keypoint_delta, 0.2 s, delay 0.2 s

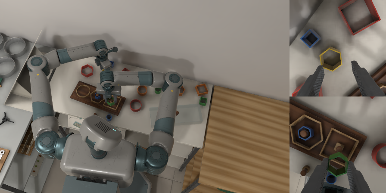R -140 1528 699, 1 100 -1, 100 -1 -7, 41. L -191 1570 916, 1 100 -1, 55 -1 -84, 62. Base. Camera 1633, 3 90 43, 100 -4 0

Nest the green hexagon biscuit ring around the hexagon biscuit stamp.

R417508553503500490493501514 L506507519495501500497499501 B500500500
